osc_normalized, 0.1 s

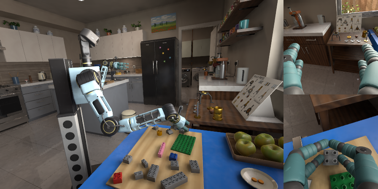R 594 -330 42, 61 41 -68, 55 -83 0, 0, tips 19 -9 126, 19 3 124, -19 21 130, -19 -21 130. L 377 422 423, 91 -38 -19, -40 -90 -14, 112, tips 19 66 131, 19 -66 131, -19 -66 131, -19 66 131. Base. Camera 180 -997 439, 23 95 -23, 97 -25 -6

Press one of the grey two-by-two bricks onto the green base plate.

[-0.003, -0.001, 0.009, 0.000, 0.000, 0.000, 0.62, 0.000, 0.012, -0.006, 0.000, -0.037, -0.006, 0.000, 0.000, 0.000, 0.000, 0.000, 0.000, 0.000, 0.000, 0.000, 0.000, 0.000, 0.000, -1.00, 0.000, 0.000, 0.000, 0.000, 0.000, 0.000, 0.000, 0.000, 0.000, 0.000, 0.000, 0.000, 0.000, 0.000, 0.000]
